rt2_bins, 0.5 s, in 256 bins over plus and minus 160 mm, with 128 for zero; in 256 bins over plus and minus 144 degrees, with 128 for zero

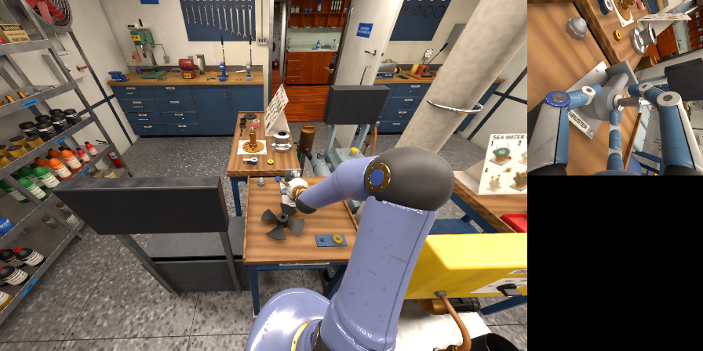R 611 5 125, 87 0 -50, 25 -87 43, 44, tips 0 -30 146, 26 15 147, -26 15 146. Base. Camera 24 149 683, 75 -2 -66, -3 -100 0

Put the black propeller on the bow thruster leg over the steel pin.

0 108 127 141 128 129 128 161 128 125 128 131 130 128 125 130 128 128 128 128
